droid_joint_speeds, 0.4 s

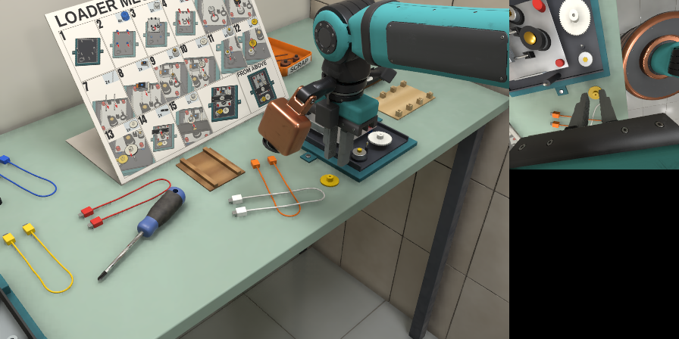R joints -43 -15 121 0 75 -98, 374 291 901, 0 -1 -100, -62 -78 0, 19. Base. Camera -414 302 1460, 79 13 -61, 16 -99 0

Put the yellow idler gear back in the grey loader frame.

[-0.03, 0.00, 0.05, 0.00, -0.06, 0.03, 0.83, 0.000, 0.000, 0.000]
